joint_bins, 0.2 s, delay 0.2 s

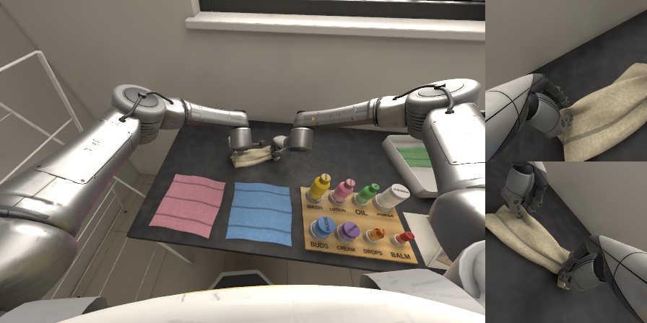R joints 73 51 -101 85 -133 30 -114, 663 -202 30, 0 0 -100, 96 26 0, 0, tips 19 53 131, 24 60 136, 6 62 136, -11 55 132. L joints 83 15 -104 62 -126 55 -82, 693 -28 29, 0 0 -100, -98 -19 0, 3, tips 19 -48 129, 24 -67 134, 6 -68 133, -11 -69 131. Torso joints 802. Base. Head -4 52. Camera 132 -7 693, 61 -4 -79, -7 -100 0

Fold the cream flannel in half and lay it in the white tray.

128 128 128 128 128 128 128 0 128 128 128 128 128 128 128 128 128 128 128 128 128 128 128 127 128 128 128 0 128 130 129 128 129 128 128 129 128 128 130 128 128 128 128 128 128 128
